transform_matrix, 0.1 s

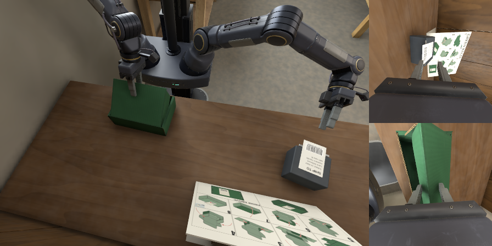R 391 -30 991, 33 -2 -94, 94 -5 33, 44. L 408 668 966, 91 -22 -34, 33 -8 94, 36. Base. Camera 776 260 1548, -44 -12 -89, -20 98 -4
right matrix: 0.056 0.943 0.328 0.391 0.998 -0.053 -0.020 -0.030 -0.002 0.329 -0.944 0.991; gripper: 0.044
left matrix: 0.237 0.333 0.912 0.408 0.971 -0.083 -0.222 0.668 0.002 0.939 -0.344 0.966; gripper: 0.036
base: 0.000 0.000 0.000

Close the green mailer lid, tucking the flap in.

right matrix: 0.056 0.889 0.455 0.382 0.998 -0.049 -0.027 -0.030 -0.001 0.455 -0.890 0.975; gripper: 0.043
left matrix: 0.237 0.333 0.912 0.408 0.971 -0.083 -0.222 0.668 0.002 0.939 -0.344 0.965
